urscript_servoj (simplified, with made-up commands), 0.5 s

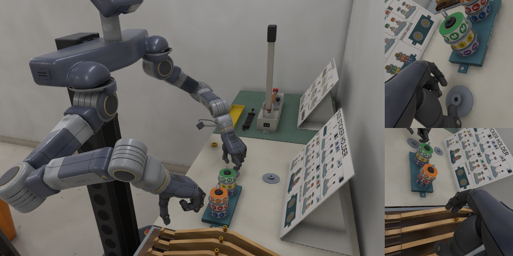R joints 91 71 -73 99 101 -84 -48, 396 -363 183, 0 0 -100, 60 80 0, 65, tips 15 7 125, 24 87 125, 6 87 125, -10 40 66, -21 39 60. L joints 58 52 -101 110 43 -58 13, 422 77 34, 0 -1 -100, -72 69 0, 23, tips 17 -21 107, 17 -74 108, 6 -43 74, -10 -40 66, -21 -39 59. Torso joints 589. Base. Camera 637 -874 697, -32 83 -45, 94 34 -5
right: servoj([1.5838, 1.2436, -1.2685, 1.7232, 1.7630, -1.4730, -0.8341])
right: rq_move(83)
right: set_thumb([0.015, 0.007, 0.125])
right: set_index([0.024, 0.087, 0.125])
right: set_middle([0.006, 0.087, 0.125])
right: set_ring([-0.010, 0.040, 0.066])
right: set_little([-0.021, 0.039, 0.060])
left: servoj([1.0087, 0.9026, -1.7665, 1.9252, 0.7453, -1.0048, 0.2327])
left: rq_move(194)
left: set_thumb([0.017, -0.021, 0.107])
left: set_index([0.017, -0.074, 0.108])
left: set_middle([0.006, -0.043, 0.074])
left: set_ring([-0.010, -0.040, 0.066])
left: set_little([-0.021, -0.039, 0.059])
set_torso([0.589])
set_base([0.000, 0.000, 0.0000])

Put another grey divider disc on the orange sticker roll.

right: set_index([0.024, 0.086, 0.125])
right: set_ring([-0.010, 0.040, 0.065])
left: servoj([1.0419, 0.8625, -1.8293, 1.8686, 0.7020, -0.9375, 0.1968])
left: set_index([0.016, -0.074, 0.108])
left: set_ring([-0.010, -0.041, 0.065])
set_base([0.000, 0.000, 0.0001])
